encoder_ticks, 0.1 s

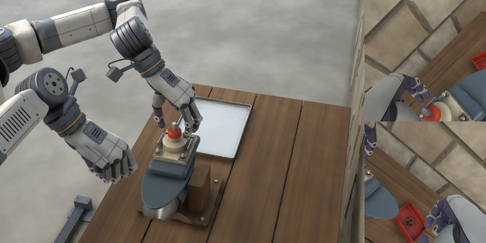R joints 122 39 -96 125 -99 88 -90, 463 -104 289, 0 0 -100, 100 -9 0, 5, tips 17 33 107, 18 61 108, 6 44 74, -10 40 66, -21 39 59. L joints 95 41 -75 112 70 -85 55, 543 100 264, 0 0 -100, -96 27 0, 51, tips 15 -14 125, 24 -79 125, 7 -80 125, -10 -41 65, -21 -39 59. Torso joints 602. Base. Camera 767 -799 1012, -18 76 -62, 98 20 -3
3435,2496,953,3471,924,3049,1029,5,17,33,107,18,61,108,6,44,74,-10,40,66,-21,39,59,3126,2510,1197,3323,2842,1085,2676,51,15,-14,125,24,-79,125,7,-80,125,-10,-41,65,-21,-39,59,602,0,0,2048

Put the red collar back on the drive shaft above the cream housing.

3435,2496,953,3471,924,3049,1029,5,17,33,107,18,61,108,6,44,73,-10,40,66,-21,39,59,3156,2499,1218,3300,2874,1059,2660,51,15,-14,125,24,-79,125,7,-80,125,-10,-40,66,-21,-39,59,602,0,0,2048
